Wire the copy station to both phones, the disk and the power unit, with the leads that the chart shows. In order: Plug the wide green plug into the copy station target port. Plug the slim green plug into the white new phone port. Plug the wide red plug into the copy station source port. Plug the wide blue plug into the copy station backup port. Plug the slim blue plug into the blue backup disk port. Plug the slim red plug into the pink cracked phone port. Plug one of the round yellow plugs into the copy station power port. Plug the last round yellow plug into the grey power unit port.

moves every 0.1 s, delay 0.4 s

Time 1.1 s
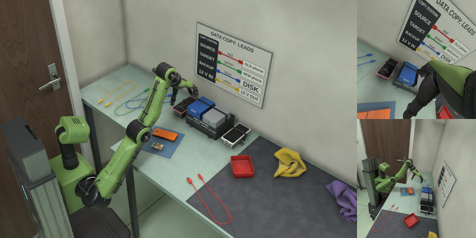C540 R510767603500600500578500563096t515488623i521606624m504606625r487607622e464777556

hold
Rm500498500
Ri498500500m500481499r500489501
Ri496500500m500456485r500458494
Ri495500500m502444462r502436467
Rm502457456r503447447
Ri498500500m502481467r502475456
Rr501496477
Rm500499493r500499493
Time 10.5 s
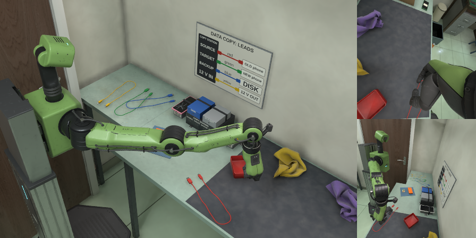C540 R573770499483585550532553421009t518529607i518564608m506544574r490541566e502735501

hold
B494500493
B480500478
R498499498 B464501461
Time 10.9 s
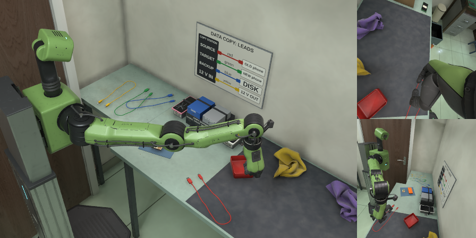C540 R573767499482585550532553422009t518529607i518564608m506544574r490541566e502733501

R495497494 B455502450
B454502449
B463501460
B479501479
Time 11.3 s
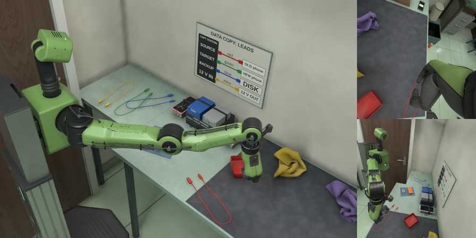C540 R566768485485585550528553420009t518529607i518564608m506544574r490541566e494733490

B494500496
R505502506 B501500508
B502500516
B500500523
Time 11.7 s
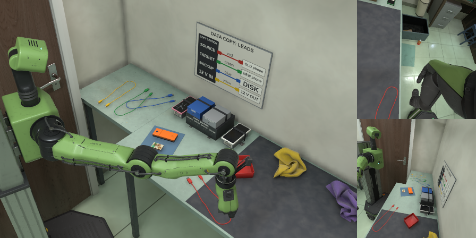C540 R545767452492585553519553417009t518529607i518564608m506544574r490541566e476733468

B500500529
R499500501 B500500535
B500500541
B500500547
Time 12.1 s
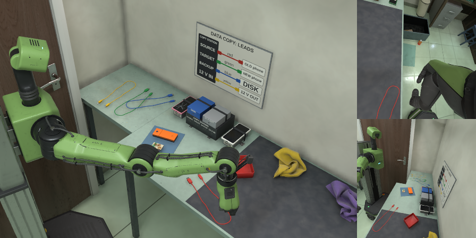C540 R549767461489585552522553418009t518529607i518564608m506544574r490541566e478733473

R499499501 B500500553
B500500559
B500500564
R500500502 B500500568
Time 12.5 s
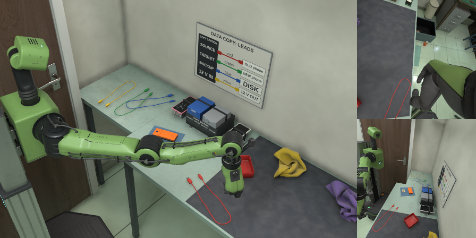C540 R554768483483585550531553421009t518529607i518564608m506544574r490541566e483733487

B500500572
B500500577
B500500580
B500500582
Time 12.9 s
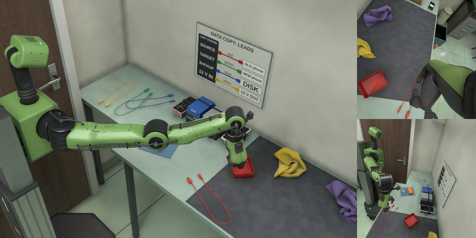C540 R558767519475585547544553428009t518529607i518564608m506544574r490541566e487733510

B500500585
B500500588
R499499501 B500500589
B500500590
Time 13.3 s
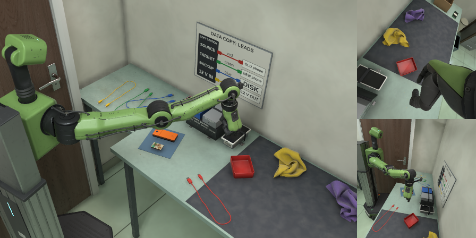C540 R554767564465585540560553440009t518529607i518564608m506544574r490541566e487733539

B500500589
B500500589
B500500589
B500500588
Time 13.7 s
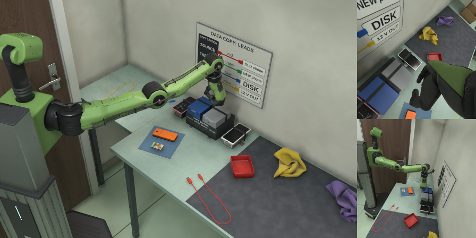C540 R537767612456585529573553457009t518529607i518564608m506544574r490541566e478733571

B500500586
B500500583
B500500580
B500500577
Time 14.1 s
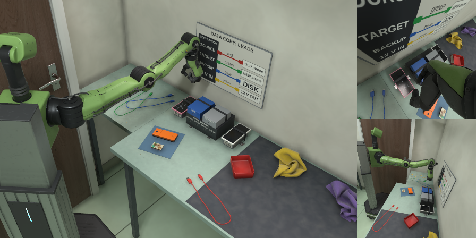C540 R509767654450585517581553476009t518529607i518564608m506544574r490541566e462733599

B500500572
B500500568
R501500499 B500500563
B500500558
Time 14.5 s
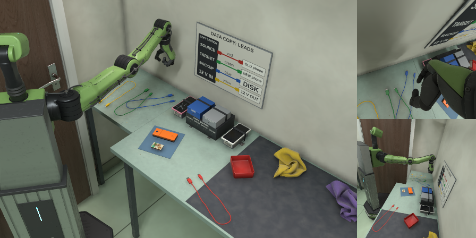C540 R474767685447585505585553496009t518529607i518564608m506544574r490541566e442733621

B500500552
B500500546
B500500541
R501499499 B500500534
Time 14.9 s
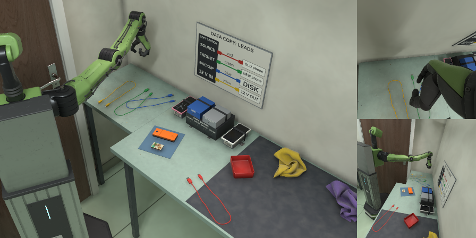C540 R442767703447585496584553511009t518529607i518564608m506544574r490541566e422733635

B500500528
B500500520
B500500514
R502500500
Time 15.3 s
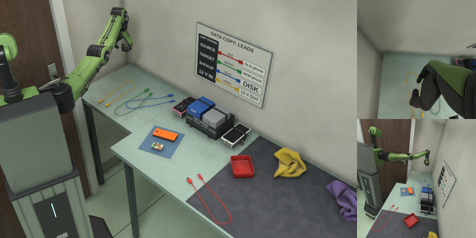C540 R420767712448585489582553522009t518529607i518564608m506544574r490541566e408733641

hold
hold
hold
hold
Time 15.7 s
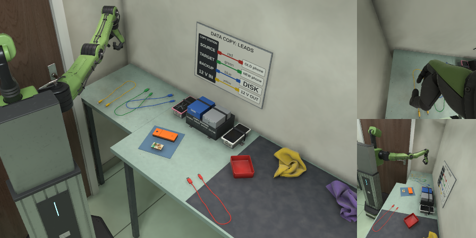C540 R412767714449585487581553525009t518529607i518564608m506544574r490541566e403733643

R509510498499506496500
R519521495498513492500
R529532491497519489500
R533538488497522487500
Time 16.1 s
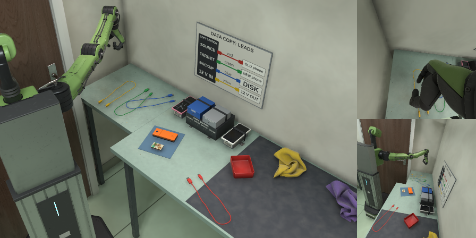C540 R412767714449585487581553525009t518529607i518564608m506544574r490541566e403733643

R536542485497524485500
R536543482498525485500
R537544480498525485500
R536545478499525485500
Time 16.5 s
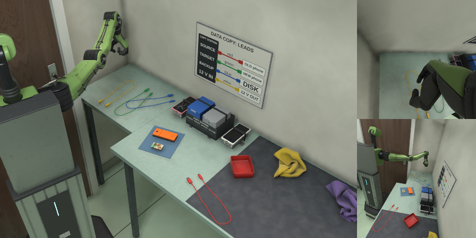C540 R423779711459591495591541502009t518529607i518564608m506544574r490541566e407744642

R536544477499524484500
R534543476500523485500
R531540476501522486500
R527535477501519488500
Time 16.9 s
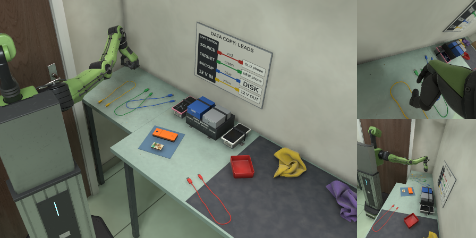C540 R440798704480598504592520468009t518529607i518564608m506544574r490541566e413757638

R522528481501515490500
R516521485501511493500
R509512491501507496500
hold
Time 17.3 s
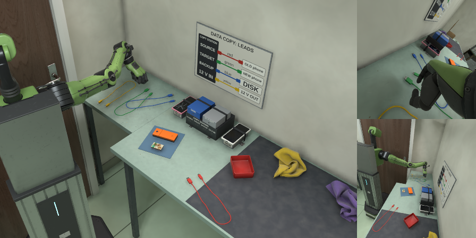C540 R453815695501600508581504441009t518529607i518564608m506544574r490541566e417765633

hold
hold
hold
hold
